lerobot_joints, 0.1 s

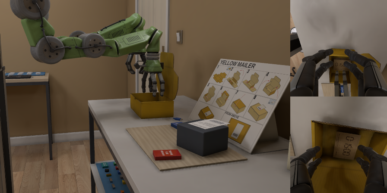R joints -18 18 65 21 47 -130 -32, 587 -32 887, 0 0 -100, -13 99 0, 96, tips 18 -55 147, 18 57 147, -18 57 147, -18 -56 146. L joints -1 8 84 23 68 -151 -114, 566 172 961, 0 -9 -100, 100 0 0, 28, tips 19 22 146, 18 -22 146, -18 -22 146, -18 22 147. Torso joints 661. Base. Camera 159 -1356 1123, 28 94 -18, 96 -28 0
{"right_j1.pos": -18.1, "right_j2.pos": 17.9, "right_j3.pos": 65.0, "right_j4.pos": 20.9, "right_j5.pos": 47.0, "right_j6.pos": -130.0, "right_j7.pos": -32.4, "right_grip.pos": 76, "right_thumb_x.pos": 18.3, "right_thumb_y.pos": -54.7, "right_thumb_z.pos": 147.0, "right_index_x.pos": 18.4, "right_index_y.pos": 57.5, "right_index_z.pos": 147.0, "right_middle_x.pos": -18.4, "right_middle_y.pos": 56.6, "right_middle_z.pos": 146.6, "right_ring_x.pos": -18.4, "right_ring_y.pos": -56.2, "right_ring_z.pos": 146.4, "left_j1.pos": -0.7, "left_j2.pos": 7.9, "left_j3.pos": 83.8, "left_j4.pos": 22.5, "left_j5.pos": 68.4, "left_j6.pos": -151.4, "left_j7.pos": -114.3, "left_grip.pos": 22, "left_thumb_x.pos": 18.9, "left_thumb_y.pos": 22.2, "left_thumb_z.pos": 146.4, "left_index_x.pos": 18.4, "left_index_y.pos": -21.6, "left_index_z.pos": 146.4, "left_middle_x.pos": -18.4, "left_middle_y.pos": -22.0, "left_middle_z.pos": 146.5, "left_ring_x.pos": -18.4, "left_ring_y.pos": 21.9, "left_ring_z.pos": 146.6, "t1.pos": 660.7, "forward.pos": 0.0, "left.pos": 0.0, "turn_left.pos": 0.0}

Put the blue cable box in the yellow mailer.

{"right_j1.pos": -12.6, "right_j2.pos": 9.4, "right_j3.pos": 70.7, "right_j4.pos": 26.9, "right_j5.pos": 50.9, "right_j6.pos": -135.8, "right_j7.pos": -50.9, "right_grip.pos": 63, "right_thumb_x.pos": 18.3, "right_thumb_y.pos": -48.5, "right_thumb_z.pos": 146.9, "right_index_x.pos": 18.4, "right_index_y.pos": 46.5, "right_index_z.pos": 147.0, "right_middle_x.pos": -18.4, "right_middle_y.pos": 44.6, "right_middle_z.pos": 146.6, "right_ring_x.pos": -18.4, "right_ring_y.pos": -44.2, "right_ring_z.pos": 146.4, "left_j1.pos": -0.7, "left_j2.pos": 8.0, "left_j3.pos": 83.8, "left_j4.pos": 22.5, "left_j5.pos": 68.3, "left_j6.pos": -151.4, "left_j7.pos": -114.4, "left_grip.pos": 22, "left_thumb_x.pos": 18.9, "left_thumb_y.pos": 21.8, "left_thumb_z.pos": 146.4, "left_index_x.pos": 18.4, "left_index_y.pos": -22.1, "left_index_z.pos": 146.3, "left_middle_x.pos": -18.4, "left_middle_y.pos": -22.2, "left_middle_z.pos": 146.5, "left_ring_x.pos": -18.4, "left_ring_y.pos": 21.2, "left_ring_z.pos": 146.1, "t1.pos": 660.7, "forward.pos": 0.0, "left.pos": 0.0, "turn_left.pos": 0.0}
